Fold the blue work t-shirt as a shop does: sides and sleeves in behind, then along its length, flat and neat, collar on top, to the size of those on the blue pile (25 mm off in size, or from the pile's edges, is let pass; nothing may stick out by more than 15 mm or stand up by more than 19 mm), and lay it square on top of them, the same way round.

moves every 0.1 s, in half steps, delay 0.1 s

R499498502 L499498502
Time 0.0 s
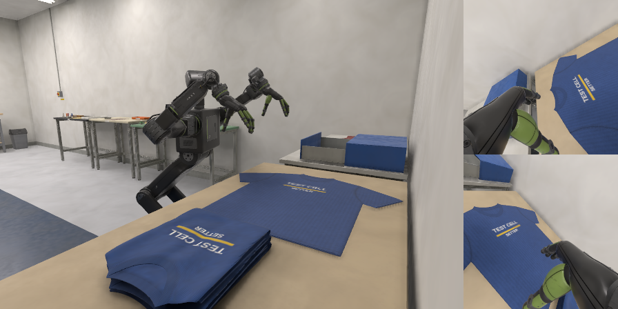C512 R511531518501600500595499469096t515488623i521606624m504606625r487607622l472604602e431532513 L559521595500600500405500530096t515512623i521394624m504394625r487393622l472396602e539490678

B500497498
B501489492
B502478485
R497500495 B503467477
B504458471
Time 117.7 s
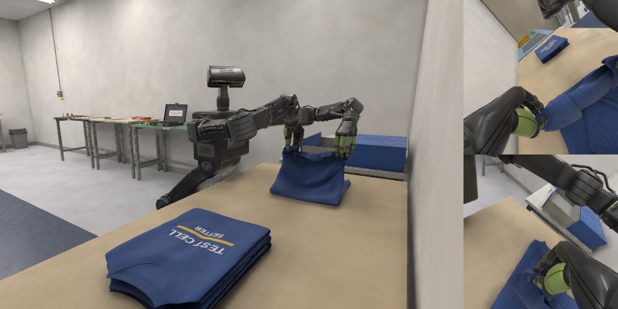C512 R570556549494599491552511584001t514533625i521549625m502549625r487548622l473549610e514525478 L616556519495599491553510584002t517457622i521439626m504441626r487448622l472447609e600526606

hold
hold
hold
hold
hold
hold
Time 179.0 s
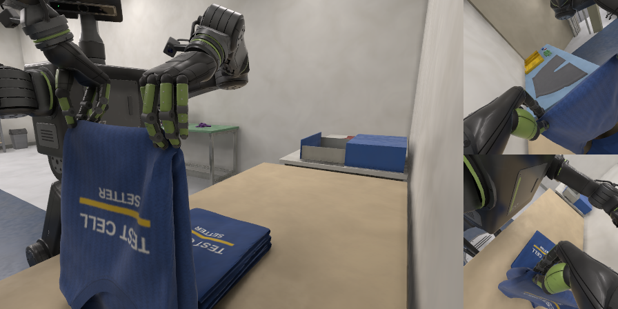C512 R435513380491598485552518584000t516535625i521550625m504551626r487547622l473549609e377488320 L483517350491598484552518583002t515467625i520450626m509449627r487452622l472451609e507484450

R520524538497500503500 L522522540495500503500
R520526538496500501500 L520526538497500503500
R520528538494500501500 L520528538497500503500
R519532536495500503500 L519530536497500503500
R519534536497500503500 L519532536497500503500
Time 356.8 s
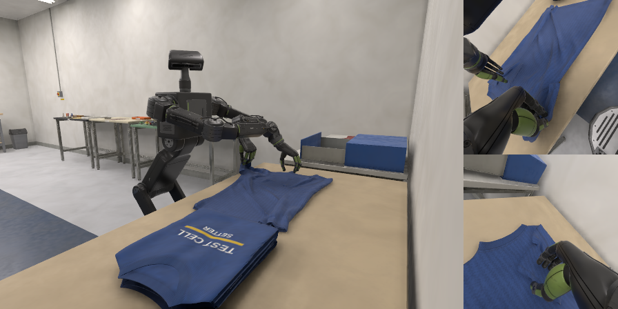C512 R576587570500600500596500472036t515521625i521572626m504572625r488573622l472575609e484535540 L521586596487598516440479577000t515462625i521448626m503454624r487453622l472451609e546542676

R494524508
R495524505
R497522503502502501500
R496516501
R498510499500500500500
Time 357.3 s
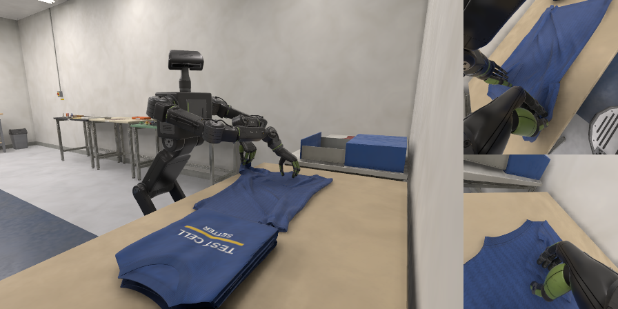C512 R575594572498600501596502471036t515521625i521572626m504572625r488573622l472575609e484538543 L521586596487598516440479577000t515462625i521448626m503454624r487453622l472451609e546542676

R498504499
hold
hold
R498500499
hold
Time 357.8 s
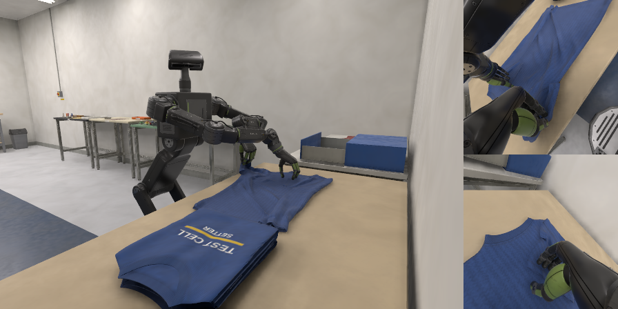C512 R576596572498600501596502471036t515521625i521572626m504572625r488573622l472575609e484538543 L521586596487598516440479577000t515462625i521448626m503454624r487453622l472451609e546542676

R496502501
R496502501
hold
R498498499
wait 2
R498500499t500505500i500494500m500495500r500494500l500494500
R499500496500500498500
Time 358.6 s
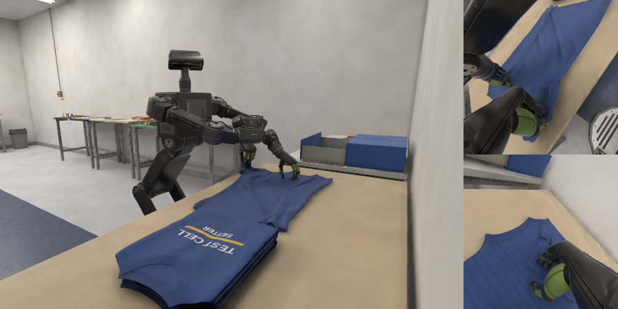C512 R576596572498600501596502471035t515522625i521572626m504572625r488573622l472574609e484539544 L521586596487598516440479577000t515462625i521448626m503454624r487453622l472451609e546542676

R501500498t500505500i500494500m500495500r500494500l500495500
R501500498t500505500i500493500m500495500r500494500l500495500
R503498497t500505500i500494500m500495500r500494500l500495500
R503498497t500505500i500493500m500495500r500494500l501495500
R503498497t500504500i500493499m500495500r500494500l501495500
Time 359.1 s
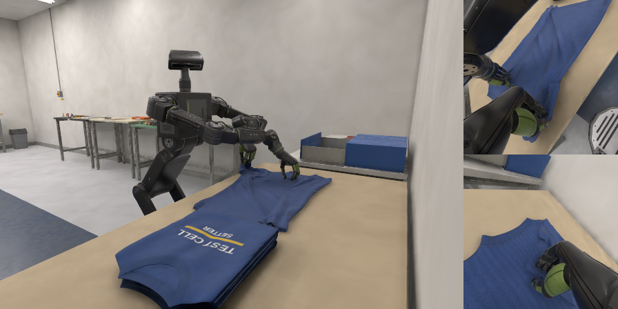C512 R577597571499600500596501471019t515529625i521563626m504564625r488563622l472566609e484539544 L521586596487598516440479577000t515462625i521448626m503454624r487453622l472451609e546542676

R504498499t500505500i500493499m500495500r500494500l500496500
R504498499t500505500i500494500m500495500r500494500l500496500
R503498497t500505500i500495500m500495500r500494500l500496500
R501498498t500505500i500494500m500495500r500494500l500496500
R501498498t500505500i500494499m500495500r500494499l500496500
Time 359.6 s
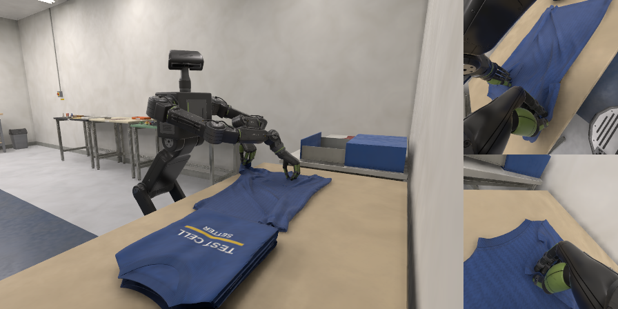C512 R578597571499600500596501471004t515536625i521553626m504556625r488554622l472559609e485538546 L521586596487598516440479577000t515462625i521448626m503454624r487453622l472451609e546542676

R501498498t500506500i500494499m500495500r500495499l500496500
R501498498t500508499m500495500l500496500
R502498500t500504499m500495500l500496500
Rt501517494i499491497m500497498l500495500
Rt503529488i498485494m501494496
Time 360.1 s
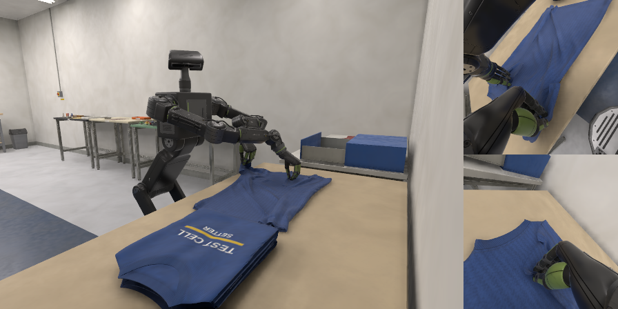C512 R580597570499600500596501471000t515536626i522551626m504549626r488547621l472552609e485538547 L521586596487598516440479577000t515462625i521448626m503454624r487453622l472451609e546542676

Rt504538481i497480490m501492494
hold
hold
Rm500492496
Rt504534483
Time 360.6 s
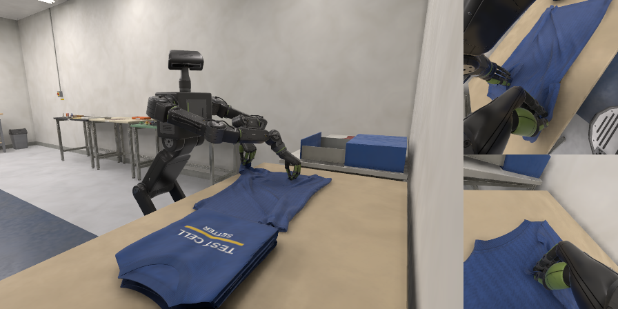C512 R580597570499600500596501471000t515541625i522551626m504550625r488547621l472549609e485538547 L521586596487598516440479577000t515462625i521448626m503454624r487453622l472451609e546542676

R496498499
R496494499
R494490501
R492488502500502502500
R492484502501502504500
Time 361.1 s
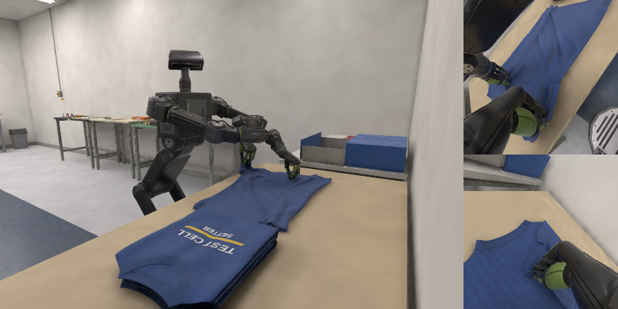C512 R579596570499600500596501471000t515541625i522552626m503549625r488547621l472549609e485538547 L521586596487598516440479577000t515462625i521448626m503454624r487453622l472451609e546542676

R491482504
R491482506500500502500
R492484502501502504500
R494486501
R494490501
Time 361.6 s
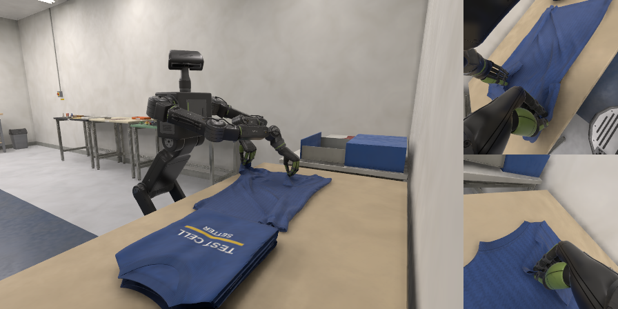C512 R577592571495600501595505469000t515541625i522552626m503549625r488547621l472549609e486536546 L521586596487598516440479577000t515462625i521448626m503454624r487453622l472451609e546542676

hold
hold
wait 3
R501490496
R504480493499498496500
R510470489498498492500
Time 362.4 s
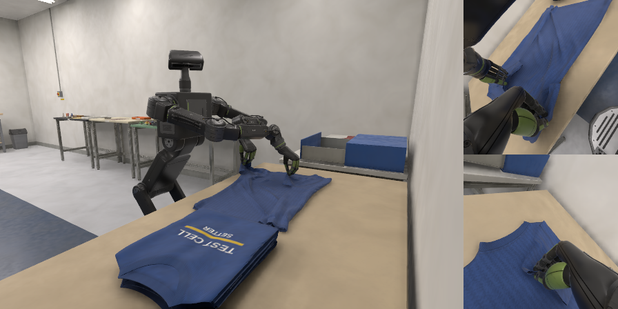C512 R577591571495600501595505469000t515541625i522552626m503549625r488547621l472549609e486536546 L521586596487598516440479577000t515462625i521448626m503454624r487453622l472451609e546542676

R515464484498498490500e502480491
R520454481497496488500e503472489
R521450478497494488500e505462486
R523448476497494488500e503466489
R524446473497496486500e502474491
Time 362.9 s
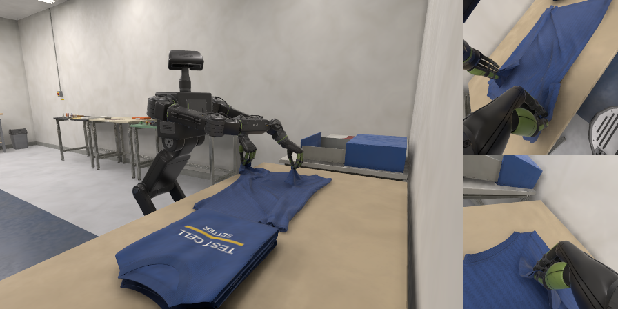C512 R584579566505600498596494474000t515541625i522552626m503549625r488547621l472549609e486527542 L521586596487598516440479577000t515462625i521448626m503454624r487453622l472451609e546542676

R524448473499496486500e500480492
R524450473499496486500
R526450473496494484500
R524452473496494484500
R524452471498494484500
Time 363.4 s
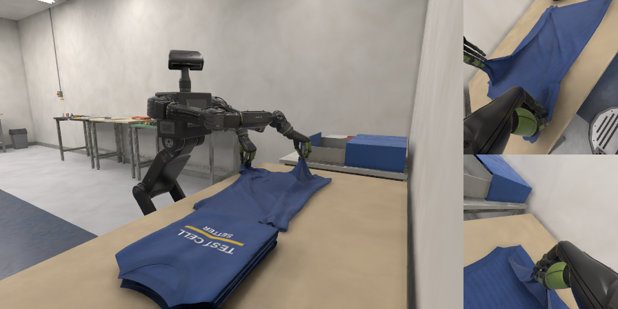C512 R591567560517598496596483478000t515541625i522552626m503549625r488547621l472549609e486523540 L521586596487598516440479577000t515462625i521448626m503454624r487453622l472451609e546542676

R526450471498494484500
R526452471497494486500
R524454471497494486500e503476503
R522458474499494486500e505472503
R519464477499496488500
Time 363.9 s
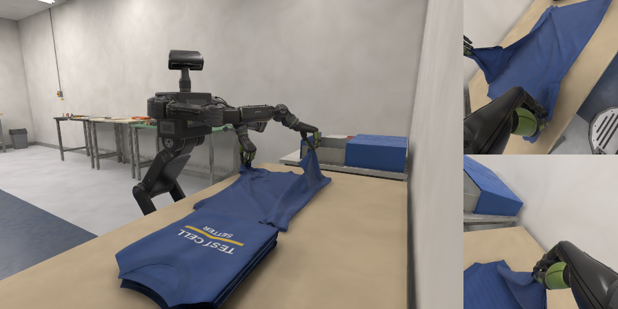C512 R599555552530595495594469484000t515541625i522552626m503549625r488547621l472549609e487518539 L521586596487598516440479577000t515462625i521448626m503454624r487453622l472451609e546542676

R512472483498498490500
R507478488498498492500
R502488493
hold
hold
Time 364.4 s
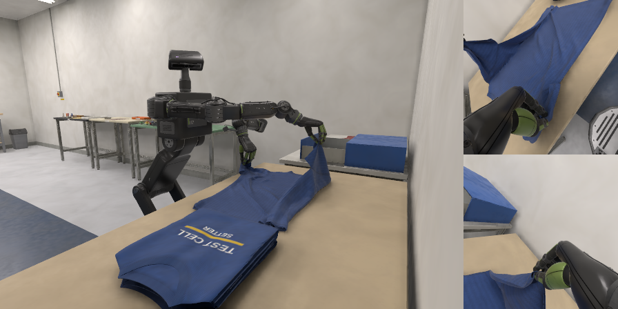C512 R603548548537593495592462487000t515541625i522552626m503549625r488547621l472549609e487516540 L521586596487598516440479577000t515462625i521448626m503454624r487453622l472451609e546542676

hold
hold
hold
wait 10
R489494505501500504500
R482490511501502506500
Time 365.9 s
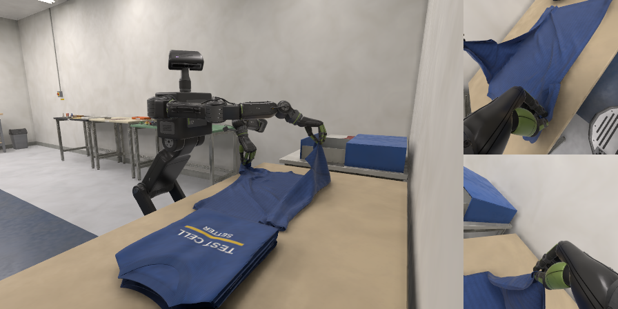C512 R603548548536593495592464487000t515541625i522552626m503549625r488547621l472549609e487515540 L521586596487598516440479577000t515462625i521448626m503454624r487453622l472451609e546542676

R476488518500502510500
R469490524501504514500
R464494528504504516500
R460500529504504516500
R459512527502506516500
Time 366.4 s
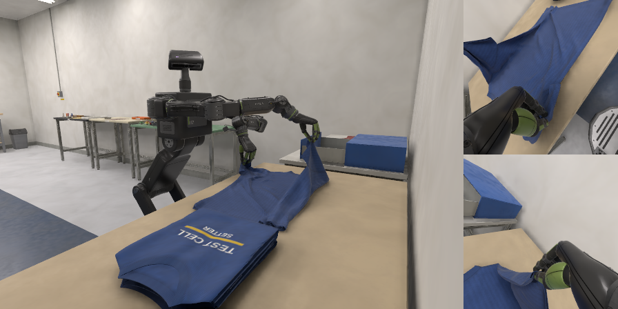C512 R595547555524597496595475483000t515542625i522552626m503549625r488547621l472549609e486513537 L521586596487598516440479577000t515462625i521448626m503454624r487453622l472451609e546542676

R461524526501506514500
R463536526503504514500e497506495
R463542526503504514500
R465542523503504512500
R468542520503504512500
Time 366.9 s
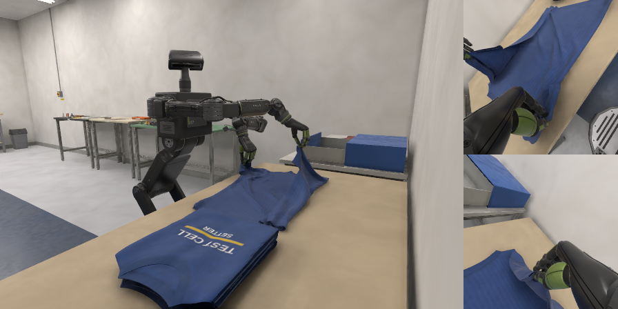C512 R585557562512599497597487478000t515542624i522552626m503549625r488547621l472549609e485515535 L521586596487598516440479577000t515462625i521448626m503454624r487453622l472451609e546542676

R470542520503504512500
R470542522503504512500
R472542521503504512500
R472544519503504512500
R473546517502504510500
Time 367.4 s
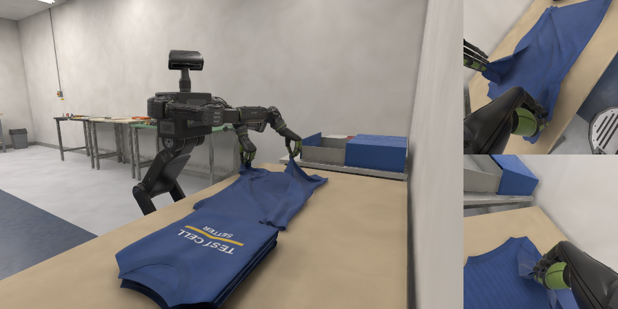C512 R577570568501600500597499474000t515542624i522552626m503549625r488547621l472549609e485520536 L521586596487598516440479577000t515462625i521448626m503454624r487453622l472451609e546542676

R473546517502506510500e502516508
R475544516502506510500
R477546516502504510500
R477546514502504510500
R479546514502506508500
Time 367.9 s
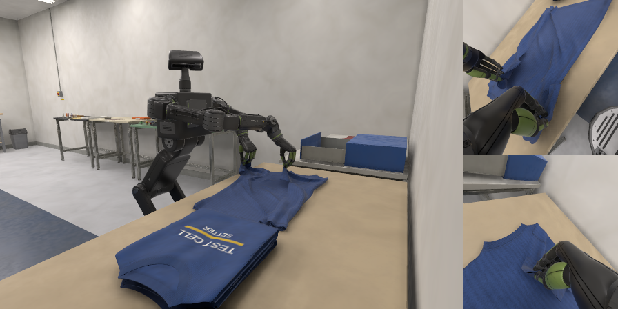C512 R572582572493600502595507470000t515542624i522552626m503549625r488547621l472549609e485525538 L521586596487598516440479577000t515462625i521448626m503454624r487453622l472451609e546542676

R480542511502506508500
R484536508501504506500
R487526507503502503500
R491516504503502503500
R494506501
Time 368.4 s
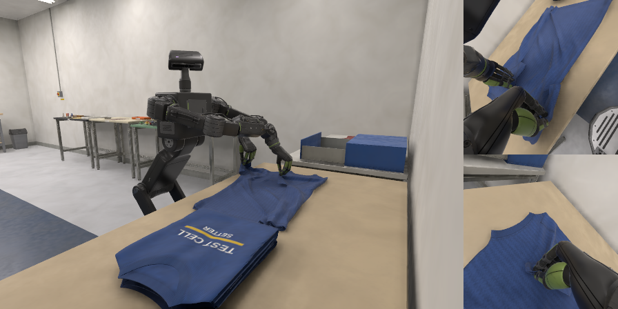C512 R568593575487599505593514467000t515542624i522552626m503549625r488547621l472549609e485531540 L521586596487598516440479577000t515462625i521448626m503454624r487453622l472451609e546542676

R496500501
hold
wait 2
R500500500
R502504501500498500500
R505504503
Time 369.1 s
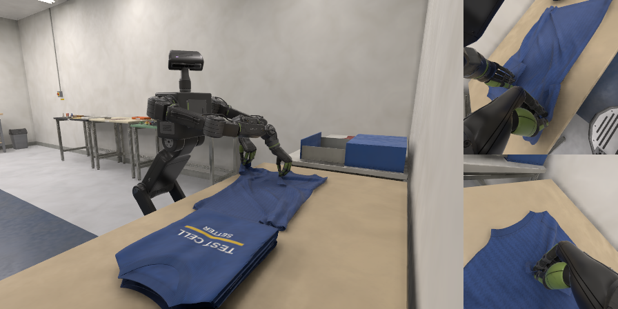C512 R568594575487599505593514466000t515542624i522552626m503549625r488547621l472549609e485532541 L521586596487598516440479577000t515462625i521448626m503454624r487453622l472451609e546542676

R504504501
R504504501500498498500
R502504501
R500502500
hold
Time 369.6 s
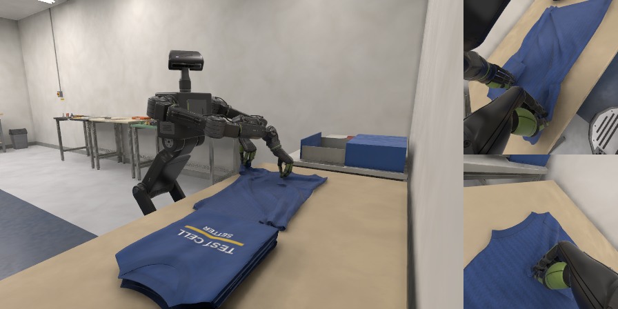C512 R570595576487599505594514468000t515542624i522552626m503549625r488547621l472549609e486532543 L521586596487598516440479577000t515462625i521448626m503454624r487453622l472451609e546542676

hold
hold
R494496501i496479491
R492496502t503521490i498488495m501499498r499506501l499505501
R492494500t501499498i499505499m501511500r499514501l499514501
R490494500t500483500i500517499m500520501r500518501l500520501
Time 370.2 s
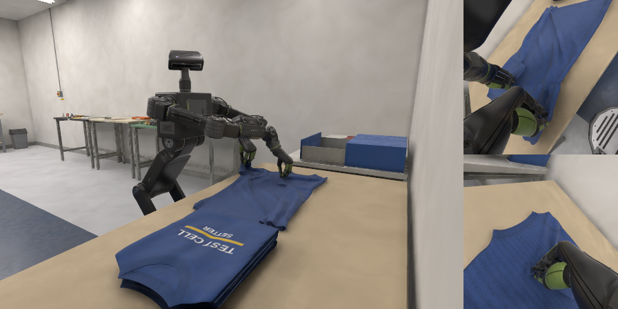C512 R569595576487599505594514468000t514542624i523553626m503553625r487553622l471554610e485533542 L521586596487598516440479577000t515462625i521448626m503454624r487453622l472451609e546542676

R490492500t501480500i498517500m501516500r500519501l501515500e500488494
R490490500t500481501i498516500m501512501r501511499e501490496
R492488500t500493500i499506500m500504500l501505499
R494490501
Rt500501500i500499500r500501500
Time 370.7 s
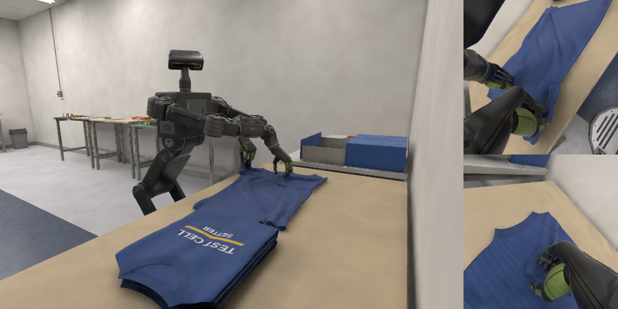C512 R567593576487599504594514468034t515522624i521571625m504570625r488570621l472571609e485531541 L521586596487598516440479577000t515462625i521448626m503454624r487453622l472451609e546542676

R496496501i500499500
hold
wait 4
R498482499t500497500i500503500m500503500r500503500l500503500
R497464495500500498500
R495452489499500494500t500498500l500503500
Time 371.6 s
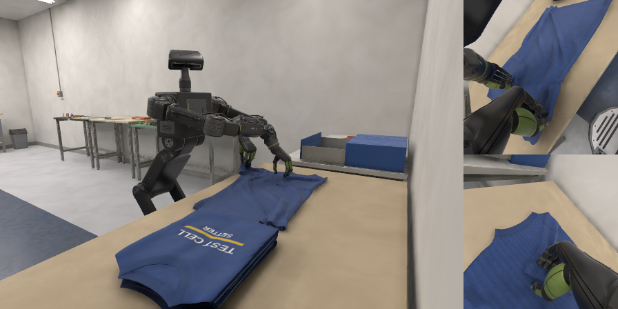C512 R567592576487599505594514468033t515522624i521571625m504571625r488572621l472573609e485530540 L521586596487598516440479577000t515462625i521448626m503454624r487453622l472451609e546542676

R491452482499502494500
R485452463499502494500 L498498499500498500500
R473456443497504495500e471472443
R462462423497504495500 L500496498500498500500
R453468413499504496500 L500496498500496500500
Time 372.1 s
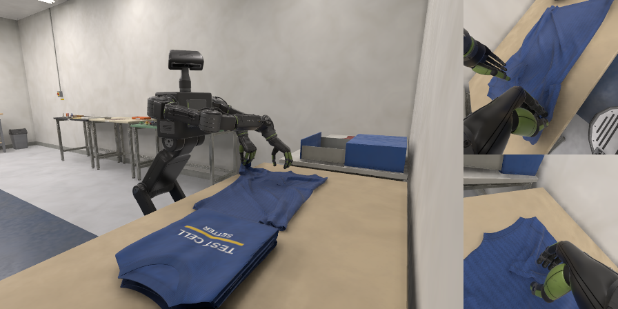C512 R563579566493600502594507465038t515521624i521573626m504573625r488574621l472576609e478523526 L521586596487598516439479577000t515462625i521448626m503454624r487453622l472451609e546542676

R451476409499504496500 L500496498
R448486414499504494500 L498496499502496500500
R447494420499504496500e436492440 L500496500502494500500
R445498427500504498500 L500496498500494498500
R440498433498504499500 L500496500500492498500
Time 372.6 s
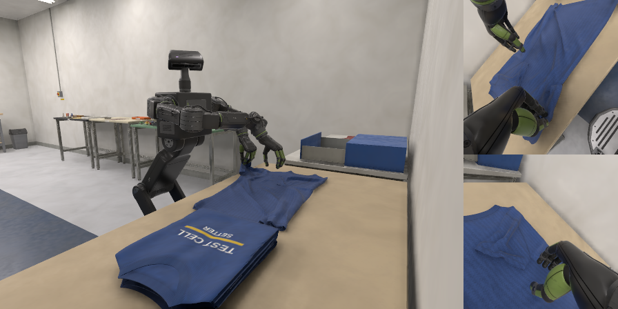C512 R550575542498600501592503462038t515521624i521573626m504573625r488574621l472576609e460521508 L521585596486598516436479574000t515462625i521448626m503454624r487453622l472451609e546542675

R436498433497502497500 L500496500500492500500
R433498436499502496500 L500496500500492500500
R429500439500504498500e419494463 L502498500500492500500
R425500440500504498500 L501498498500492500500
R426498442500504498500 L501496498500492500500
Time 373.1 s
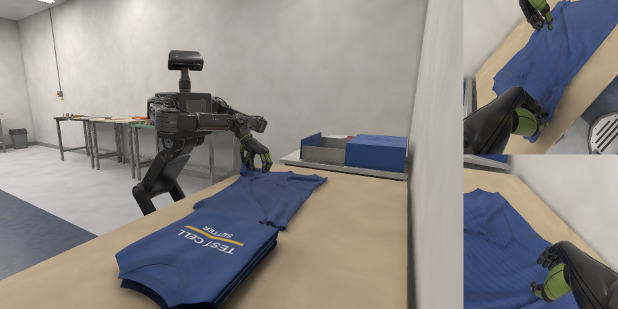C512 R532575524501600500591499459038t515521624i521573626m504573625r488574621l472576609e438520497 L522585595485598515430479568000t515462625i521448626m503454624r487453622l472451609e546543673

R422500445500504498500 L500496500500492500500
R422500445497502497500 L502496500500492500500
R423500447498502499500 L502496500500492500500
R424500451500504498500 L502496500500492500500
R424502451500504498500 L502498501500492500500
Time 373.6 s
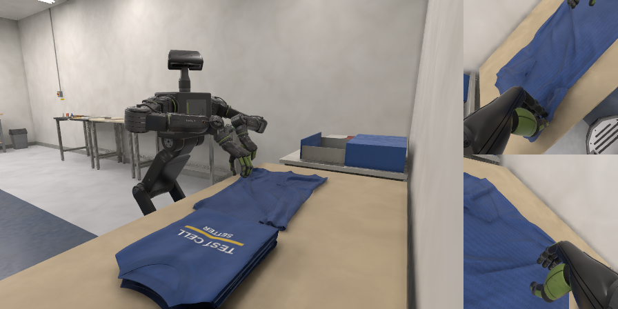C512 R511575509504600498590496456038t515521624i521573626m504573625r488574621l472576609e411520494 L522584594484598514425479563000t515462625i521448626m503454624r487453622l472451609e546543672

R426504452500504498500 L502498501500492500500
R425510457500506498500 L502496501500492500500
R424516461497508497500 L502496500500492500500
R420524462498508499500 L502496500500492498500
R423528466500506498500 L502496501500492498500
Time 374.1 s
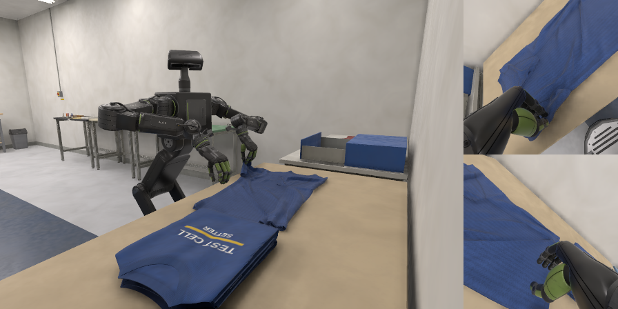C512 R490579496506600496587493451038t515521624i521573626m504573625r488574621l472576609e388517498 L523584594483598512420479557000t515462625i521448626m503454624r487453622l472451609e546544670

R431528472500506498500 L502498501500492500500
R441524480
R455518484498504499500 L500498502500496500500
R468512489
R484504496
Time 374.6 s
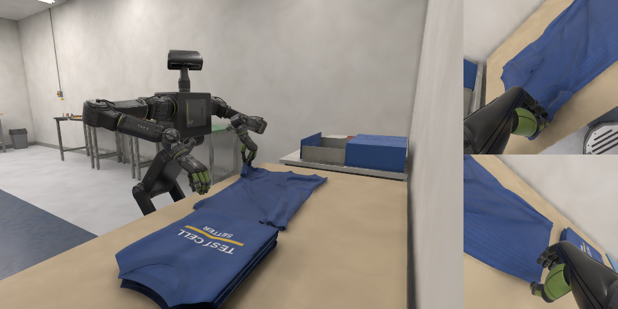C512 R474586489507600495585491448038t515521624i521573626m504573625r488574621l472576609e377514503 L523584594483598512417479552000t515462625i521448626m503454624r487453622l472451609e545544669

hold
R499498502
hold
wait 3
R501496504
hold
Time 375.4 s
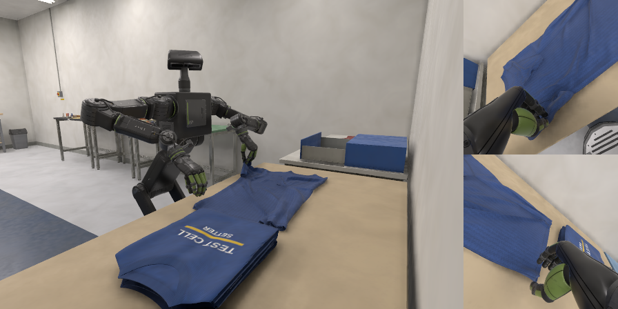C512 R472587488507600495585491447038t515521624i521573626m504573625r488574621l472576609e376514504 L523583594483598512417479552000t515462625i521448626m503454624r487453622l472451609e545544669

hold
R500498502
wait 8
R499502502
R497506503500500502500
R497512503
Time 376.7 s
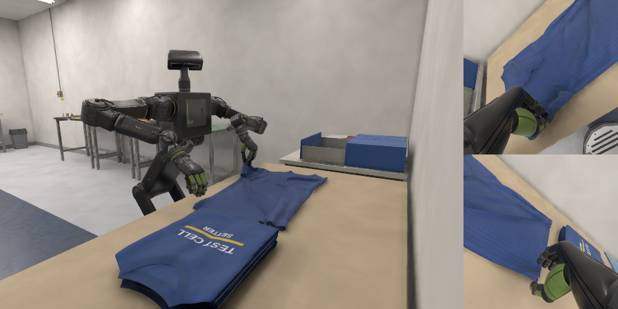C512 R472587488507600495585491447038t515521624i521573626m504573625r488574621l472576609e376514504 L523583594483598512417479552000t515462625i521448626m503454624r487453622l472451609e545544669

R497516503502500501500
R495520505503500503500
R495522503
R499522502500500502500
R499520502
